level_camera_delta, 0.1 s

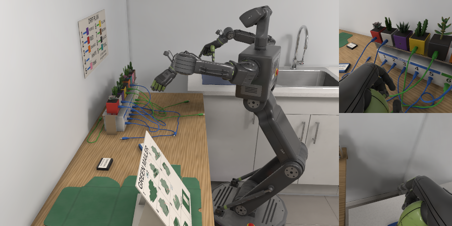R 244 563 2134, -30 90 -32, -74 -1 67, 72, tips 15 -12 123, 15 106 124, 6 43 75, -10 40 67, -22 39 60. L -74 619 1678, -32 90 29, 67 0 74, 9, tips 17 -30 107, 18 -64 108, 6 -43 74, -10 -40 66, -21 -39 60. Base. Camera 764, 0 41 91, 100 1 0

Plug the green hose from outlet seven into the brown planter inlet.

R499500499500500500499t500500500i500500500m500500501r500500501l500500500 L499500499500500500499t500500500i500500500m499500500r500500500l500500500 B499507545
